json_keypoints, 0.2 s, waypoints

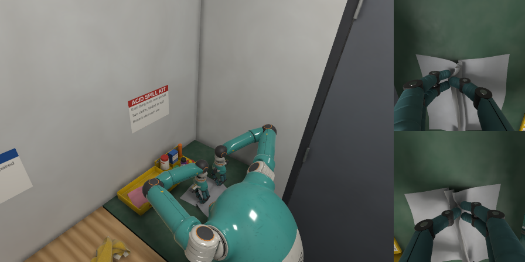R 331 -304 49, -1 0 -100, -100 9 1, 0, tips 0 -6 143, 12 10 145, -12 10 145. L 341 -131 49, -1 1 -100, 100 -8 -1, 0, tips 0 -10 140, 12 -24 145, -12 -23 145. Base. Camera -188 652 1117, 49 -68 -55, -80 -60 3
{"right": {"points": [331.7, -304.2, 168.5, 341.1, -304.6, 48.5, 321.1, -302.9, 48.6], "thumb": [0.0, -5.8, 142.8], "index": [11.5, 9.9, 145.2], "middle": [-11.5, 10.3, 145.1]}, "left": {"points": [341.3, -132.6, 168.9, 350.6, -132.3, 48.8, 330.6, -130.6, 48.9], "thumb": [0.0, -9.7, 139.9], "index": [11.5, -23.6, 145.2], "middle": [-11.5, -23.4, 144.9]}, "base": [0.0, 0.0, 0.000]}

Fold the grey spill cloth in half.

{"right": {"points": [331.7, -304.3, 168.5, 340.8, -304.7, 48.4, 320.9, -303.0, 48.6], "thumb": [0.0, 1.1, 139.6], "index": [11.5, 2.9, 143.2], "middle": [-11.5, 4.2, 142.9]}, "left": {"points": [342.4, -132.7, 169.2, 351.5, -132.4, 49.1, 331.6, -130.7, 49.2], "thumb": [0.0, -10.8, 139.5], "index": [11.5, -21.3, 145.1], "middle": [-11.5, -21.9, 144.7]}, "base": [-0.1, 0.0, 0.000]}
